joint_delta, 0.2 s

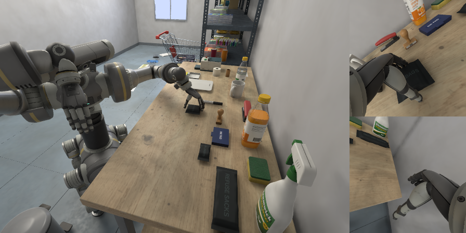R joints 156 26 -78 121 -90 101 -86, 555 2 216, 0 0 -100, 100 0 0, 81, tips 13 -10 103, 18 89 104, 3 90 105, -11 90 102, -24 88 86. L joints -38 45 88 134 69 -72 49, 413 522 24, 12 -12 -99, -71 -71 0, 81, tips 13 9 104, 18 -88 105, 3 -88 105, -11 -88 102, -24 -86 87. Torso joints 109. Camera 1070 23 535, -71 41 -57, 50 87 1

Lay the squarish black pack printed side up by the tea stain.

L501496485501489510501497t500498501i500503501m500503500r500502500l500502500
